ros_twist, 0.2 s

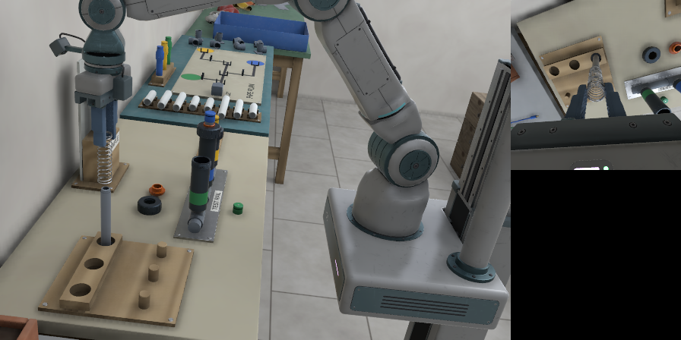R 629 122 1070, -1 1 -100, -23 -97 0, 26. Camera 390 1003 1469, -3 -90 -44, -99 -2 12

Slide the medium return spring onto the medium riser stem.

twist: {linear: {x: -0.011, y: -0.004, z: -0.081}, angular: {x: 0.00, y: 0.00, z: 0.00}}
gripper: {position: 0.020}
